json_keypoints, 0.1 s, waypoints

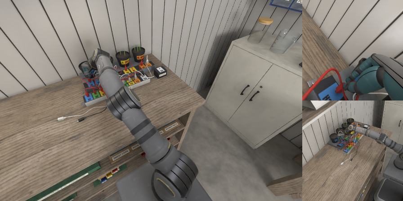R 718 120 86, 16 20 -97, 91 34 22, 0, tips 12 31 105, 14 44 106, 5 37 61. Base. Head -30 49. Camera 7 119 570, 57 -34 -75, -51 -86 0
{"arm": {"points": [698.8, 96.5, 202.1, 708.5, 116.8, 83.8, 726.8, 123.7, 88.2], "thumb": [12.4, 30.9, 105.2], "index": [14.1, 44.2, 105.7], "middle": [4.8, 37.1, 60.6]}, "base": [0.0, 0.0, 0.000], "head": [-0.532, 0.849]}

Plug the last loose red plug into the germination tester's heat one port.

{"arm": {"points": [698.9, 96.5, 196.3, 708.1, 116.7, 77.9, 726.8, 123.8, 82.3], "thumb": [13.4, 42.1, 102.2], "index": [15.5, 35.5, 102.6], "middle": [4.8, 37.1, 59.0]}, "base": [0.0, 0.6, 0.000], "head": [-0.525, 0.849]}
